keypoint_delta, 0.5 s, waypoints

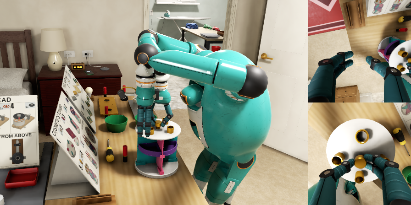R 36 516 1085, 1 100 -1, -89 1 45, 20, tips 0 -19 144, 12 18 146, -12 18 146. L -17 424 843, -1 100 1, 1 -1 100, 29, tips 0 24 146, 12 -23 147, -12 -23 147. Base. Camera 1524, 1 37 93, 100 -3 0

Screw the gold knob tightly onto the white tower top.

R499502498464501492534500506t500527487i500478491m500478491 L500500500t500500500i500500500m500500500
